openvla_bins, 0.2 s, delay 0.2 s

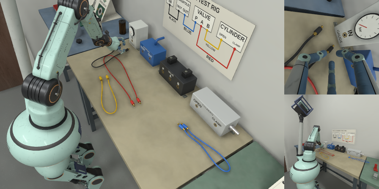R -136 -321 1493, 48 3 88, 88 0 -48, 29, tips 0 -23 147, 19 11 146, -19 11 147. Base. Camera 924, 2 -68 -73

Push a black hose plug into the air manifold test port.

132 130 139 127 126 126 53 128 128 128 128 128 128 128 128 128 128 128 128
